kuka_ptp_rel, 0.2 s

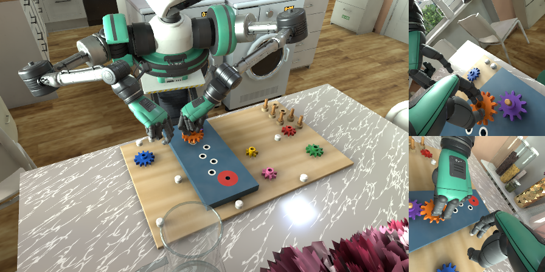R joints 93 59 -65 117 83 -69 12, 522 -127 904, 0 0 -100, 71 71 0, 27, tips 15 26 124, 24 68 125, 6 68 125, -10 40 66, -21 39 60. L joints -53 143 68 107 126 -44 -37, 468 -13 862, 0 -2 -100, 1 100 -2, 14, tips 15 -32 124, 23 -61 125, 7 -62 125, -10 -43 56, -22 -42 51. Torso joints 135. Base. Camera 1172 -166 1447, -74 20 -65, 27 96 0

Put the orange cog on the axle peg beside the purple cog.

R: GRIP(27.6)
L: PTP_REL {A1 -0.58, A2 0.16, A3 -0.50, A4 0.06, A5 -0.50, A6 0.79, A7 -0.14}
L: GRIP(0.0)
